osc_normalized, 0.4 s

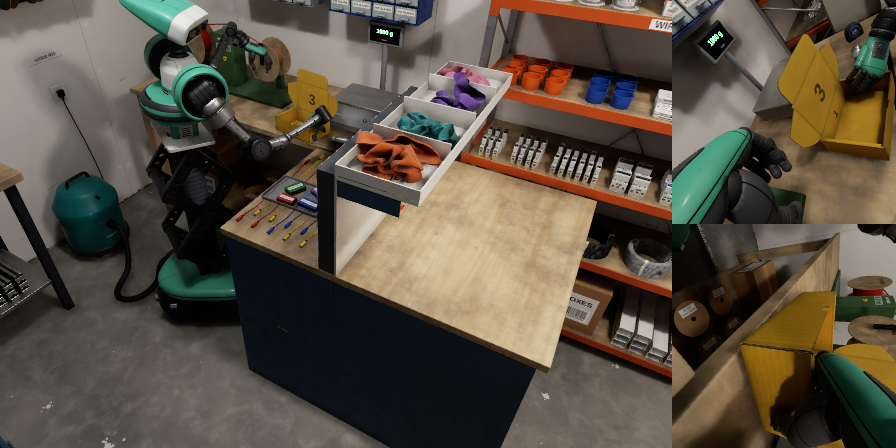R 580 -103 896, 64 27 -72, -46 89 -8, 4, tips 14 37 124, 21 56 125, 4 54 124, -13 53 121, -27 53 108. L 437 217 1100, 7 -2 -100, -91 41 -7, 35, tips 15 -22 124, 21 -71 126, 4 -72 125, -12 -72 121, -27 -74 109. Base. Camera -411 -1876 1982, 40 66 -63, 86 -51 1

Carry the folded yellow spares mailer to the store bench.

[0.000, 0.000, 0.000, 0.000, 0.000, 0.000, 0.84, 0.014, -0.164, 0.065, 0.007, 0.099, 0.035, -0.002, 0.072, 0.032, -0.004, 0.041, 0.012, -0.002, 0.016, 0.001, 0.000, 0.000, 0.000, 0.000, 0.000, 0.000, 0.27, 0.000, 0.000, 0.000, 0.000, 0.000, 0.000, 0.000, 0.000, 0.000, 0.000, 0.000, 0.000, 0.000, 0.000, 0.000, 0.000, 0.000, 0.000]
